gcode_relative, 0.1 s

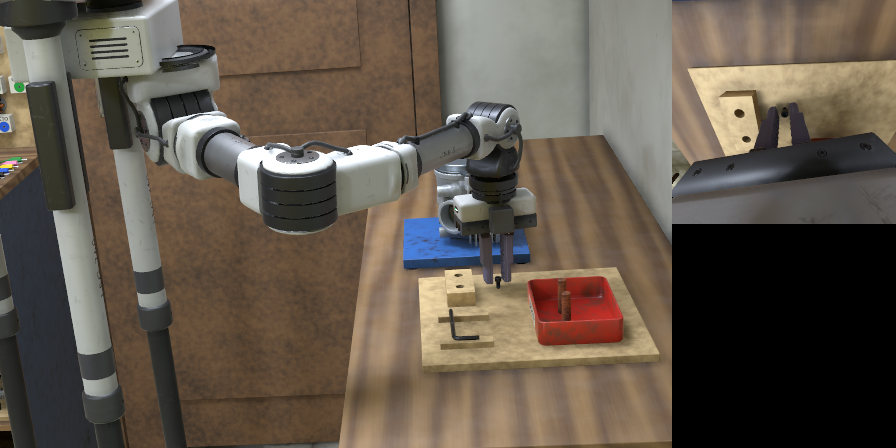R 693 -27 35, 0 0 -100, 98 22 0, 16. Base. Camera 628 -1573 657, -10 94 -32, 99 8 -8

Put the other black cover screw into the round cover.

G91 G1 X0.0 Y0.0 Z0.0 A0.0 B0.0 C0.0 S12.9
